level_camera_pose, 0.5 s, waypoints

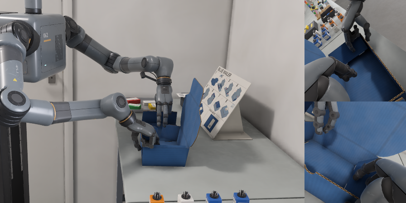R -2 541 1288, 4 98 17, 100 -5 7, 25, tips 23 29 122, 28 97 124, 6 44 73, -13 40 66. L 57 481 1486, -2 99 14, -14 -14 98, 96, tips 18 8 122, 29 -102 125, 6 -107 125, -13 -40 67. Base. Camera 600, 1 27 96, 100 -5 0
R500635572504598517600495507025t500500500i500500500m500500500r500500500 L514620621498599514486486598096t500500500i500500500m500500500r500500500 B500500500

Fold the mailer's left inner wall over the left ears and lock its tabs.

R499639572501598519600498508025m500500501r500500501 L514611629501600499486501599076t499493502i499512500m500516500
